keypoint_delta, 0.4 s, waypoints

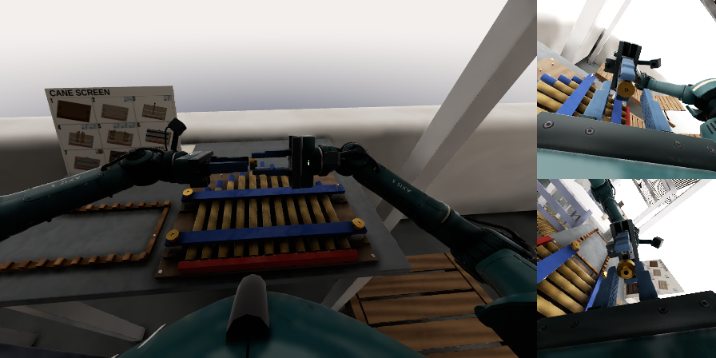R -24 236 313, -100 -1 -8, -2 -91 42, 25. L -56 234 310, 100 0 7, 6 -42 -90, 44. Base. Head -4 42. Camera 429, 0 67 74, 100 0 0

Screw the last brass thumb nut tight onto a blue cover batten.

R500500500499476511501522489 L514500501499500500499500500 B500500500
